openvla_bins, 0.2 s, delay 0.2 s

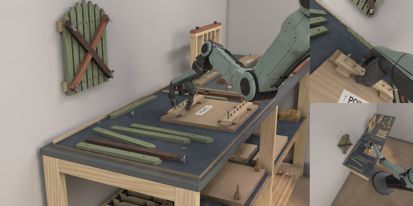R 111 8 1766, 3 95 31, -87 -13 48, 30, tips 19 30 149, 31 79 150, 8 80 149, -14 51 67. Base. Camera 580, -2 -96 -29

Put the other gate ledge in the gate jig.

128 130 129 128 128 128 34 128 128 128 128 128 128 128 128 128 128 128 128 128 128 128
